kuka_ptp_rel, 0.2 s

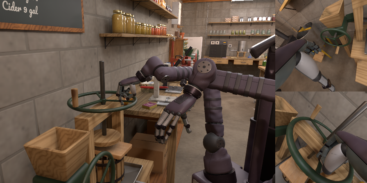R joints 7 -13 14 102 -50 53 45, 518 -391 456, 22 -11 -97, 85 -46 25, 0, tips 22 46 89, 16 44 141, 7 35 80, -9 32 70, -22 31 63. L joints -26 9 29 92 -46 76 58, 489 1 443, 0 0 -100, -100 0 0, 114, tips 15 24 137, 21 -109 141, 4 -109 141, -13 -110 136, -28 -111 118. Torso joints 282. Camera 927 562 776, -44 -86 -24, -89 46 0

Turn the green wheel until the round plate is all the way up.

R: PTP_REL {A1 -1.68, A2 -0.17, A3 -7.87, A4 -3.92, A5 8.53, A6 -2.99, A7 -14.71}
R: SET_index({index_x 0.3, index_y -1.3, index_z -0.4})
L: PTP_REL {A1 0.02, A2 0.07, A3 -0.02, A4 -0.06, A5 -0.01, A6 -0.01, A7 -0.02}
